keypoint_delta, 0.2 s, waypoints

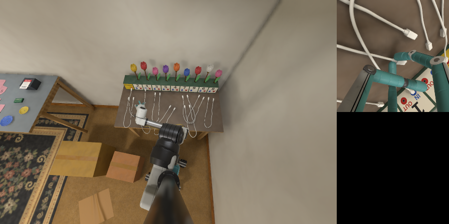R -283 1122 568, -23 77 60, -28 -64 71, 35, tips 0 54 154, 8 4 198, -9 4 198. Base. Head -72 66. Camera 1991, 0 91 40, 100 0 0

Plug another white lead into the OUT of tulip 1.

R500458520507491513521511494t500499499i488498496m512498496 B500500500
